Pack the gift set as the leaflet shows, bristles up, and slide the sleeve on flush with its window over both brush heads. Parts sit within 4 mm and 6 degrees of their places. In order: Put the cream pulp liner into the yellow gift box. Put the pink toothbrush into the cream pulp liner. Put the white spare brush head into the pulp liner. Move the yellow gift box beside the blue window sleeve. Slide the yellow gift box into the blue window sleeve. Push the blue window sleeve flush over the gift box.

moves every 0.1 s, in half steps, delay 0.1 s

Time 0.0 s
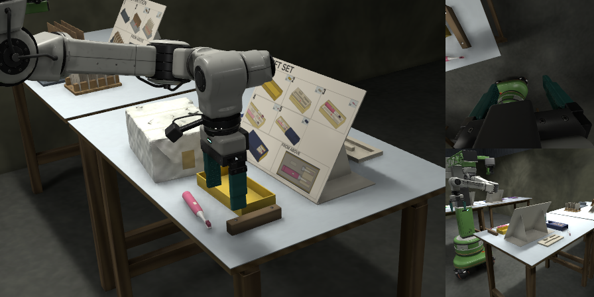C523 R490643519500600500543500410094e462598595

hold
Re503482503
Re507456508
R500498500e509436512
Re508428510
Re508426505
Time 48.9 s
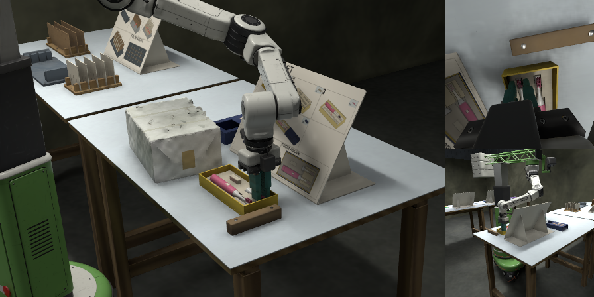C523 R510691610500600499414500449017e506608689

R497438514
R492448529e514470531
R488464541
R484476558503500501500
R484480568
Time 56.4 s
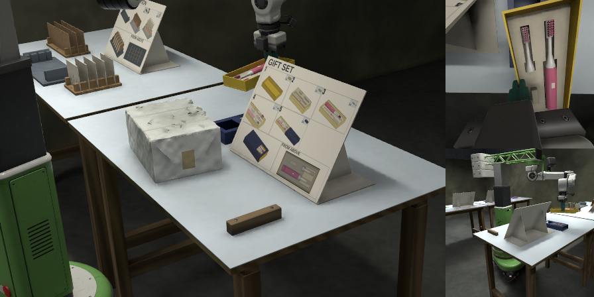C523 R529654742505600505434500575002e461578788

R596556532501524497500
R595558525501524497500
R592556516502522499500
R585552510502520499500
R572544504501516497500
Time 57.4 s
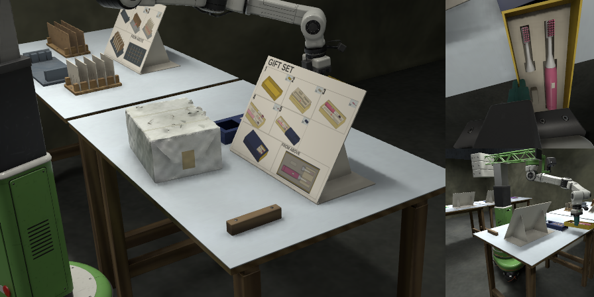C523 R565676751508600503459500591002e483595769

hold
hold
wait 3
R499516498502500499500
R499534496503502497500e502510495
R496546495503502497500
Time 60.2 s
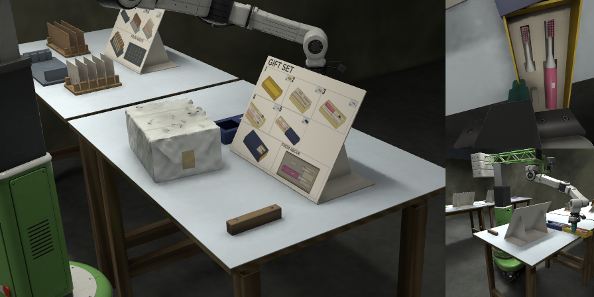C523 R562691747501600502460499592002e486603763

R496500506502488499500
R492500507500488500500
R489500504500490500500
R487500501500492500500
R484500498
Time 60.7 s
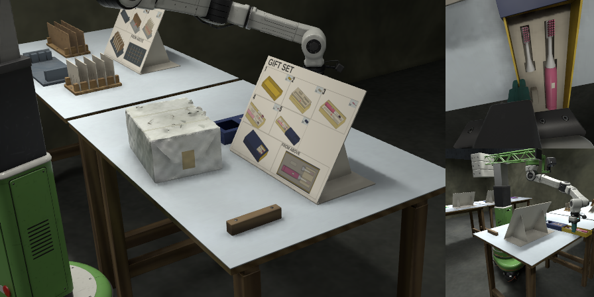C523 R560691749501600502452499588002e484604765

R478500493500498500500e489494515
R477500490500498500500e487492516
R484498491
hold
R500500500
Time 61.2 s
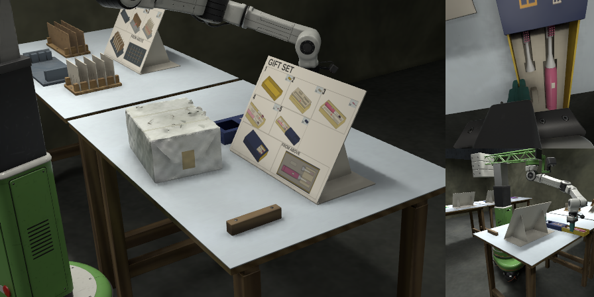C523 R556691747501600501450499587002e481603768

hold
hold
hold
hold
R482498492
R463498482501500497500
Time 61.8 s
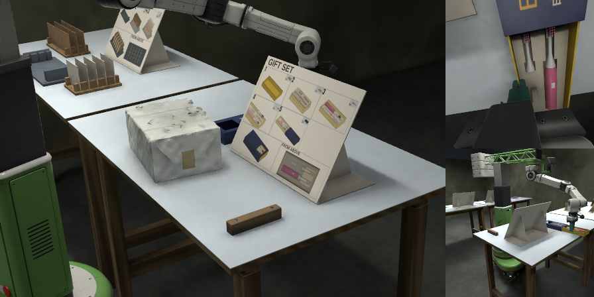C523 R556691747500600501451499587002e482603768

R453500477
R452500476
R456502476
R464500479e484494515
R475500486e491492510
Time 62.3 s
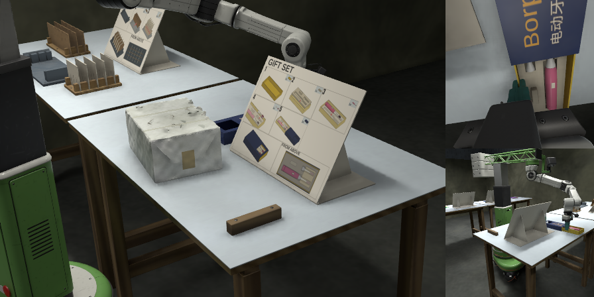C523 R544691741501600501451500587002e474602774

R484500491
R492500495
hold
hold
hold
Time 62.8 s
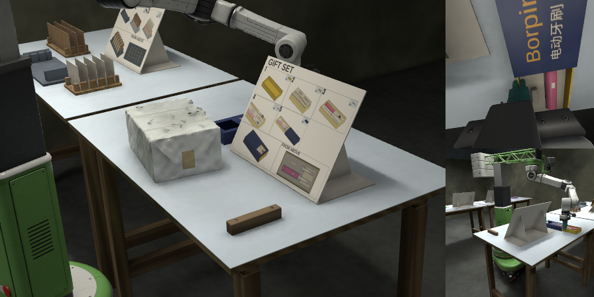C523 R541691739501600501451500587002e473602775

hold
hold
hold
R500500500502498499511
hold
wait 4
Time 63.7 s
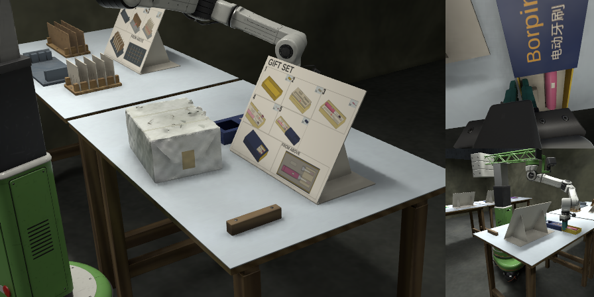C523 R541691739501600502450499587013e473602775

hold
hold
R500482500
R501464502
R509458513
R520468524498500501500
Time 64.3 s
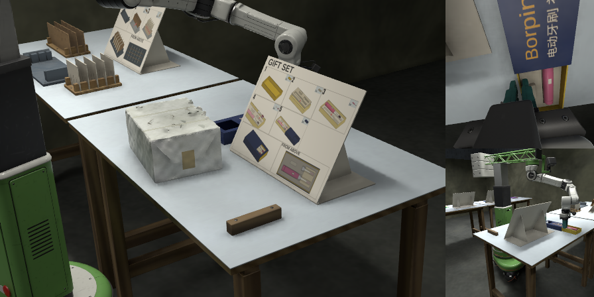C523 R541686739501600502450499587013e473600776

R536482544
R548492559498502501500
R560498571e525498482
R564500578498500501500e534502472
R560500571e537502469
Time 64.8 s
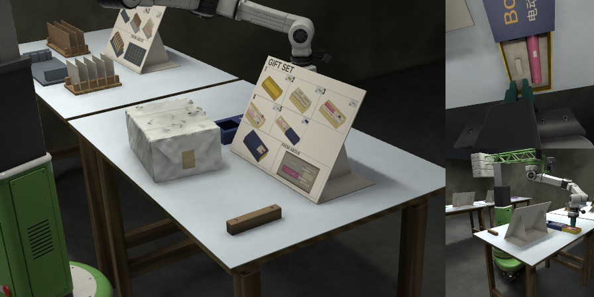C523 R553683754500600500451500587013e476598774

R546506559
R532522539
R516538520
R500540504
R487530494
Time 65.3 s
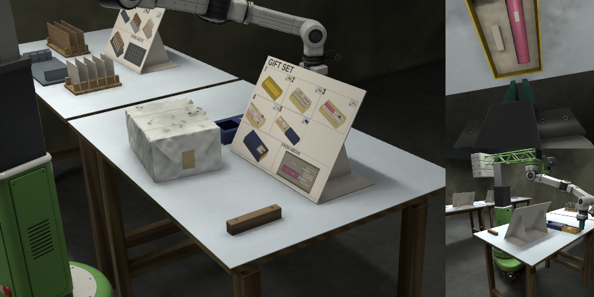C523 R562689765500600500450500587013e484602766

R473514485
R462500478
R448496471
R439496464e456490541
R434498461498500501500e455490539
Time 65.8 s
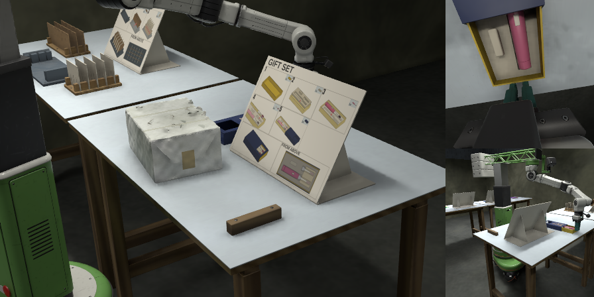C523 R553691759501600500450500587013e477603771

R434498463e457492534
R434500463
R437498464
R448500471
R459500477
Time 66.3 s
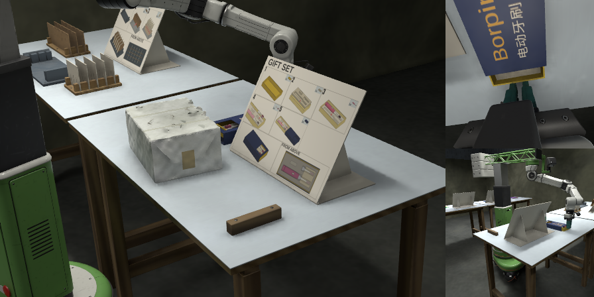C523 R536691750501600500450501587013e466601780

R470500484
R479500489
R489498494
hold
hold
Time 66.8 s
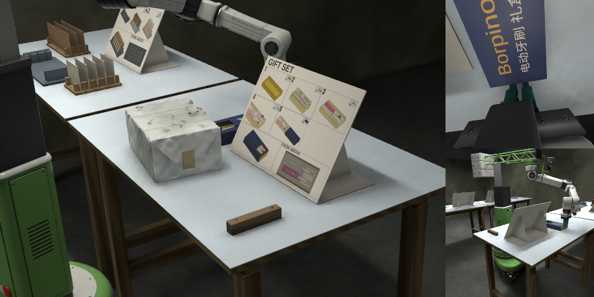C523 R530691747500600500450501587013e462602782

hold
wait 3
R515490505500500500540
R528474511503500501540e520478497
R527450513503500501540e518464502
R519428510500500500540e507458508
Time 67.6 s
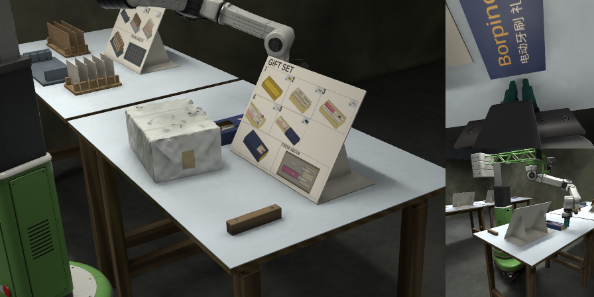C523 R534687748500600500450500587019e464600782

R516412509500500500540e502450512
R516406509500500500537e504450509
R514414508e503454507
R511430506e502460506
R508452505
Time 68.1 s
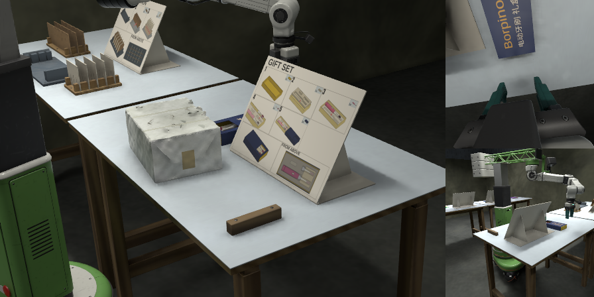C523 R538665751500600500450500587064e465588784

R505468502
R503484501
hold
hold
hold
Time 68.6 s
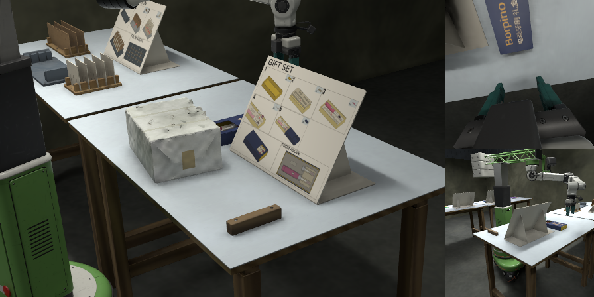C523 R539659751500600500450500587069e465583785

hold
hold
hold
hold
hold
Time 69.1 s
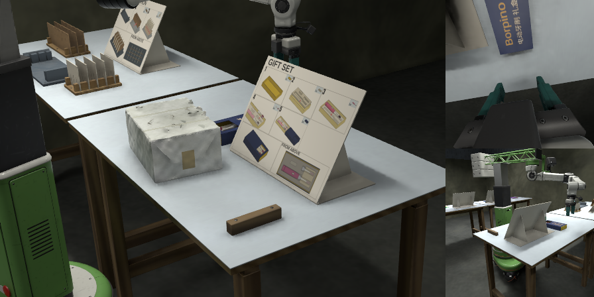C523 R539659751500600500450500587069e465583785

done
